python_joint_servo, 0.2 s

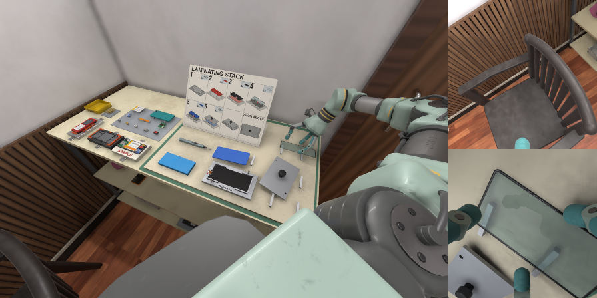R joints 106 90 -127 71 -79 80 -84, 352 -618 45, 21 36 -91, -82 -44 -36, 83, tips 0 -50 147, 43 25 147, -43 24 147. L joints 119 2 81 142 56 138 101, 353 488 335, 79 20 -58, 35 -92 16, 142, tips 0 82 147, 71 -41 147, -71 -41 147. Torso joints 384. Base. Head -33 47. Camera 91 -46 578, 57 -38 -73, -55 -83 0
right.servo_j([1.845, 1.575, -2.225, 1.237, -1.376, 1.395, -1.463])
right.gripper.move(0.083)
right.move_thumb(0.000, -0.050, 0.147)
right.move_index(0.043, 0.025, 0.147)
right.move_middle(-0.043, 0.024, 0.147)
left.servo_j([2.068, 0.030, 1.422, 2.484, 0.980, 2.408, 1.760])
left.gripper.move(0.142)
left.move_thumb(0.000, 0.082, 0.147)
left.move_index(0.071, -0.041, 0.147)
left.move_middle(-0.071, -0.041, 0.147)
torso.move(0.384)
base.move(0.000, 0.000, 0.000)
head.move(-0.584, 0.816)

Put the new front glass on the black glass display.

right.servo_j([1.824, 1.566, -2.239, 1.229, -1.339, 1.362, -1.471])
right.move_thumb(0.000, -0.049, 0.147)
right.move_index(0.043, 0.024, 0.147)
right.move_middle(-0.043, 0.025, 0.147)
